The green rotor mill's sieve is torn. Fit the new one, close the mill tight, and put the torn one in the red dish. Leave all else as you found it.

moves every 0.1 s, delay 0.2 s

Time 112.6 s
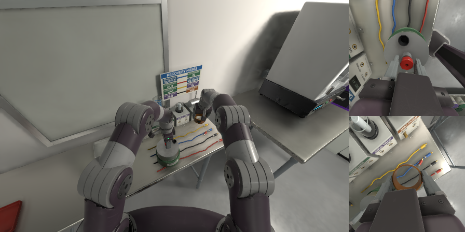C543 R541652411499594533600500503076e543575325 L487669369500600500543500410043e471567318

L500499499500445500500
L500500499500445500500
L500500499500446500500
L499499499500446500500
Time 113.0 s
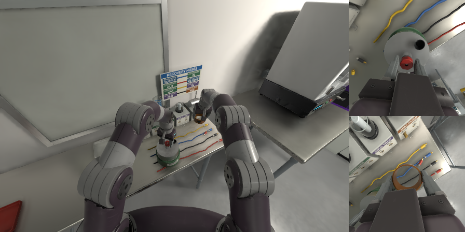C543 R541652411499595533600500503076e543575325 L487669369500600500596500471043e471567318

L499499499500445500500
L500499499499446500500
L500499499499445500500
L500499499500445500500
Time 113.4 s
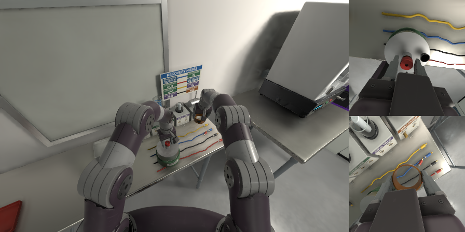C543 R541652411499595533600500503076e543575325 L487670369500600500586500551043e471567318

L500499498500446501500
L499499498500446501500
L499499499500445500500
L500499499500446500500
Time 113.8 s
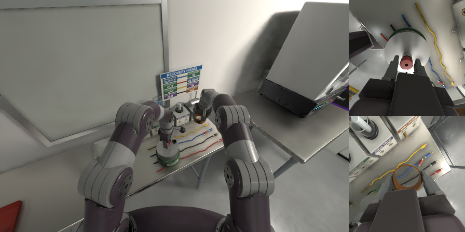C543 R541652411499595533600500503076e543575325 L487669369500600499520501598043e471567318

L500499499500446501500
L500499499500446501500
L500499499500457500500
L500499499500480500500
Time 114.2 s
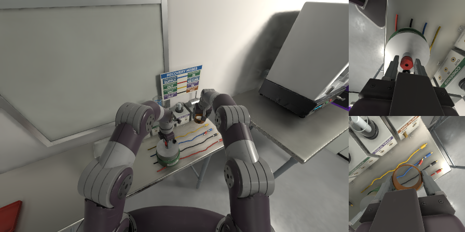C543 R541652411499595533600500503076e543575325 L487669369500600499441500581043e471567318

hold
hold
L499499499501500500460
L499499499501500500460
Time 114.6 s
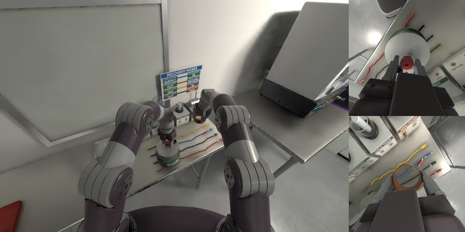C543 R541652411499595533600500503076e543575325 L487669369500600499415500552043e471567318

L500499498500500500460
hold
L500499498500513500500
L500499498500535500500
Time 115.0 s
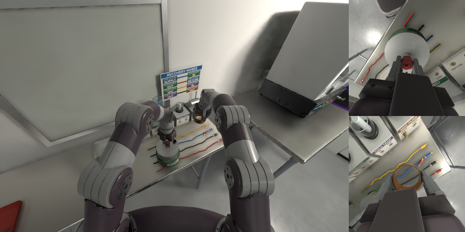C543 R541652411499595533600500503076e543575325 L487669369500600500415500552032e471567318

L500499498500550500500
L500499498500554499500
L500499499500554499500
L500499499500555499500
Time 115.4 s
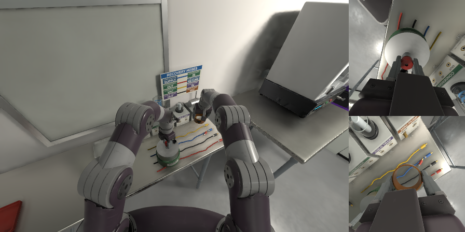C543 R541652410499595533600500503076e543575325 L487669369500600500446500584032e471567318

L500499499500555499500
L500499499500555499500
L500499499500554499500
L500499499500554499500
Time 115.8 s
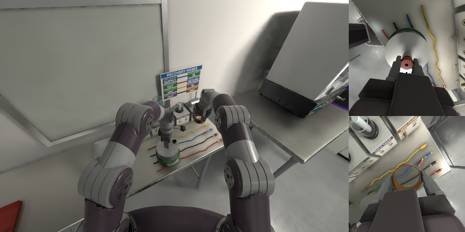C543 R541652411499594533600500503076e543575325 L487670369499600500526500596032e471567318

L500499499500554499500
L500499499501555499500
L500499499501555499500
L500499499500555499500
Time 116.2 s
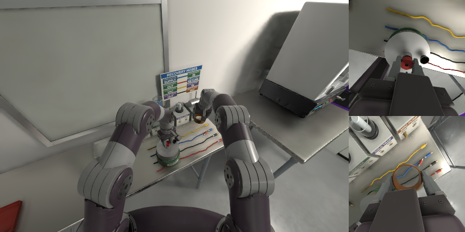C543 R541652411499595533600500503076e544575325 L487670369499600500589501546032e471568318

L500499499500554499500
L500499499500555499500
L500499499500555499500
L500499499500554498500
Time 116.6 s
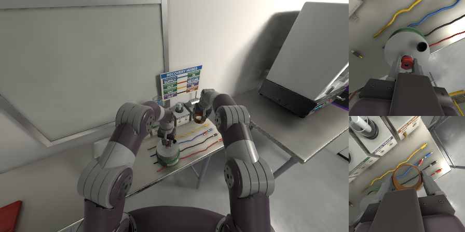C543 R541652411499595533600500503076e544575325 L487670369499600500594501465032e471567318

L500499499500554498500
L500499499500554499500
L500500499500555499500
L500500499500555499500
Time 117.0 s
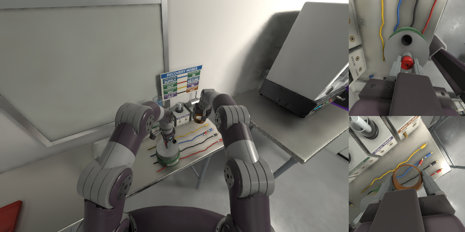C543 R541652411499594533600500503076e544575325 L487670369500600500537500407032e471567318

L500500499500555499500
L500500499500554499500
L500500499500554499500
L500500499501555499500
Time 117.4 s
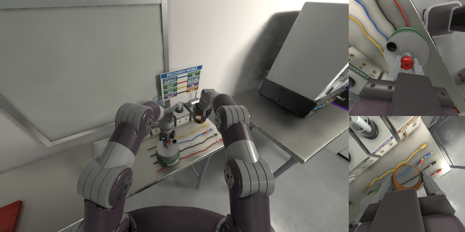C543 R541652411499594533600500503076e544575326 L487670369500600500456500410032e471568318

L500500499501555499500
L500500498501554499500
L500500498501542499500
L500499498500520499500
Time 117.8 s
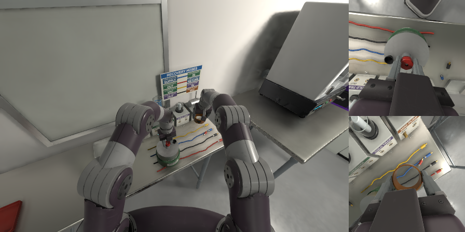C543 R541652411499595533600500503076e543575325 L487670369500600499404499472032e471568318

L500499498500505499500
hold
hold
L500499498500500499511
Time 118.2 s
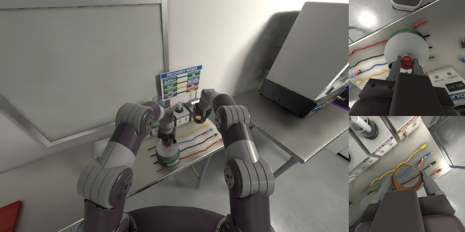C543 R541652410499595533600500503076e543575325 L487670369499600500401499510032e471568318

hold
L500499499
hold
L500499500500487500500
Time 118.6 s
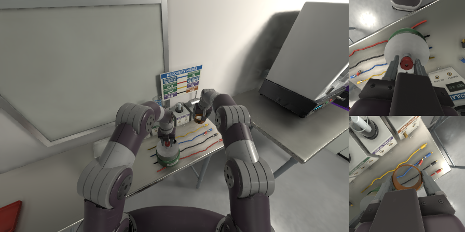C543 R541652410499595533600500503076e543575325 L487670369500600500401500511043e471568318

L500499499500465500500
L499499499500450500500
L499499499500446500500
L500499499500446501500
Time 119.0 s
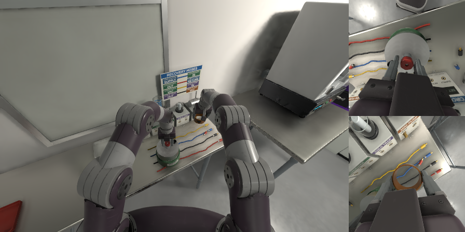C543 R541652411499595533600500503076e543575325 L487670369500600500401500486043e471568318

L500499499499446501500
L500499499499446500500
L499500499500445500500
L499500498500445501500
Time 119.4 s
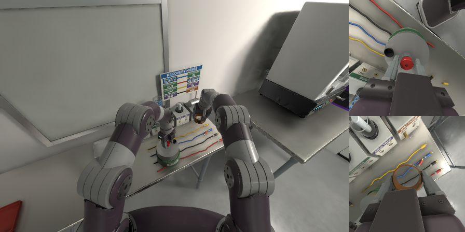C543 R541652411499594533600500503076e543575325 L487670369500600500443500418043e471568318

L500499498500446501500
L500498499500446500500
L500499499499446500500
L500499499499446500500
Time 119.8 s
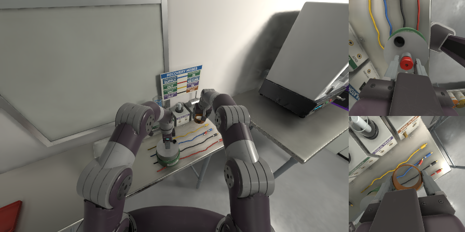C543 R541652411499595533600500503076e543575325 L487670369500600500523500403043e471568318

L499499499500445500500
L499499499500445500500
L500499498499446500500
L500499499499445500500
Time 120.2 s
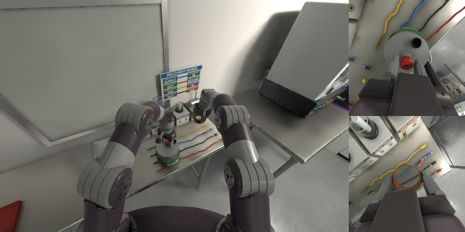C543 R541652411499595533600500503076e543575325 L487670369500600500588500452043e471568318

L500500499500445501500
L499500499500446501500
L500499498500446500500
L500499499500446500500
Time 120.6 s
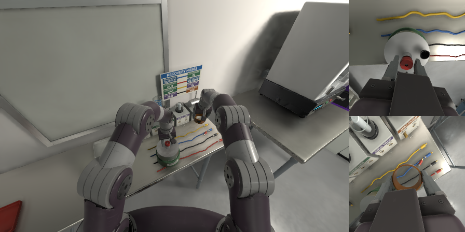C543 R541652411499595533600500503076e543575325 L487670369500600500595500532043e471568318

L500499499500446500500
L499499499500445500500
L499499498500445500500
L500499498500446500500
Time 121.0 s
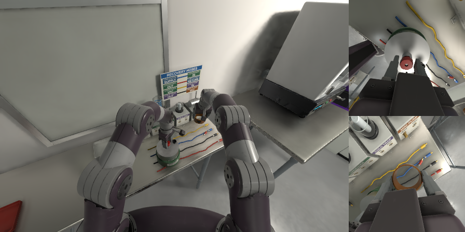C543 R541652411499594533600500503076e543575325 L487670369500600500540500592043e471568318

L500499499500446500500
L500499499499445501500
L500499499499445501500
L500499499500458500500
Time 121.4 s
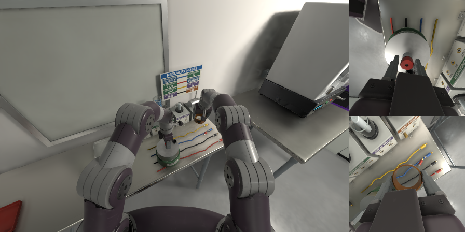C543 R541652411499595533600500503076e543575325 L487670369500600500459500591043e471568318

L499499499501480500500
hold
hold
L500499499500501500460
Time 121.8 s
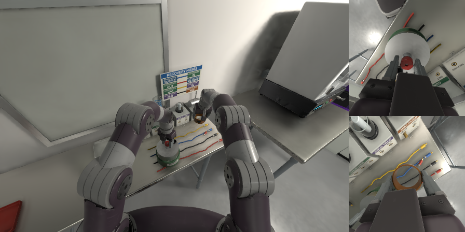C543 R541652411499595533600500503076e543575325 L487670369500600500415500552043e471568318

L500499499500500500460
L500499499500500500468
hold
L500499499500511500500
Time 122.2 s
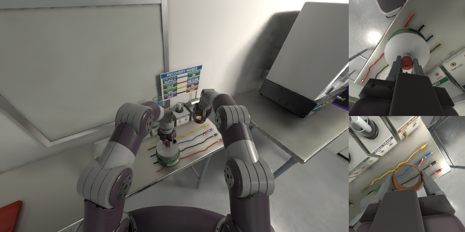C543 R541652411499595533600500503076e543575325 L487670369500600500415500552031e471568318

L500499499500530500500
L500499499500543500500
L500499499500546499500
L500499499500546499500
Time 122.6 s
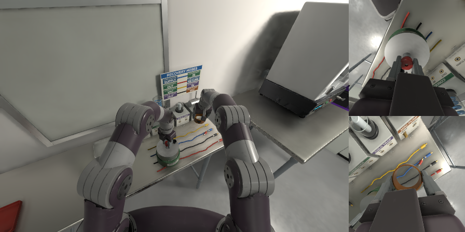C543 R541652411499595533600500503076e544575325 L487670369500600500428500569031e471568318

L500500499500547499500
L500500499500547499500
L500500499501547499500
L500500499501547500500
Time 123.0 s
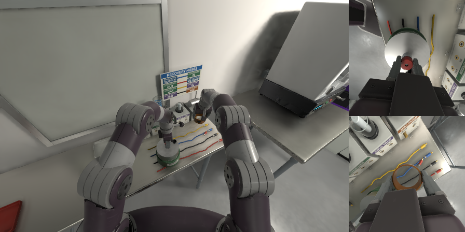C543 R541652411499594533600500503076e544575325 L487670369500600500490500600031e471568318

L500500499500547500500
L500499499500543500500
L500499499500534500500
L500499499500529499500
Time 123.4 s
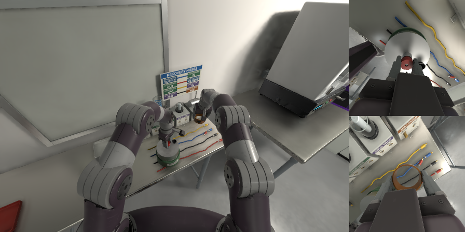C543 R541652411499594533600500503076e544575326 L487670369500600500558500581031e471568318

L500499499500528499500
L500499499501527499500
L500499499501528499500
L500499499500529499500
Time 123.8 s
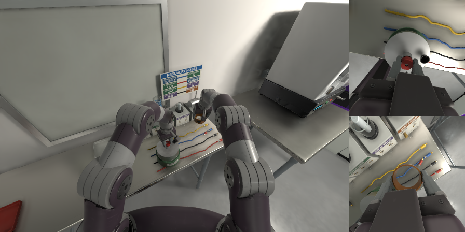C543 R541652411499595533600500503076e543575325 L487670369499600500589501545031e471568318

L500499499500529499500
L500499499500523500500
L500499499500512500500
hold
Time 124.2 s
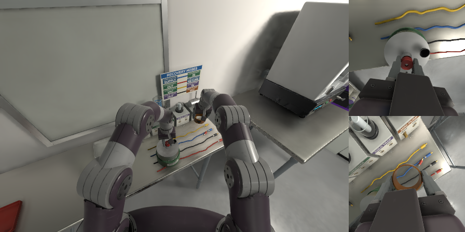C543 R541652411499595533600500503076e544575325 L487670369500600500600500507032e471568318

hold
L500499499501501500525
hold
hold
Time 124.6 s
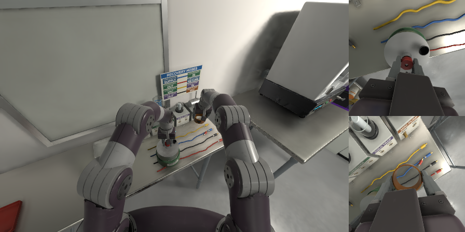C543 R541652411499595533600500503076e543575325 L487670369500600500600500497032e471568318

hold
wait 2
L499498498
L500489498
L500478498500501500503
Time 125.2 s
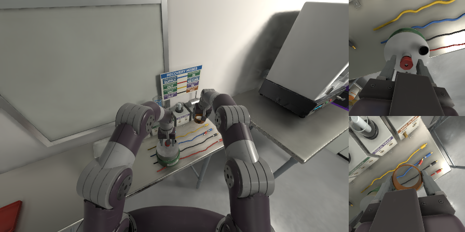C543 R541652411499595533600500503076e543575325 L487670369500600500600500496057e471568318

L498468494501502499500
L495464487503503499515
L491472475507506498500
L487482463510510497529
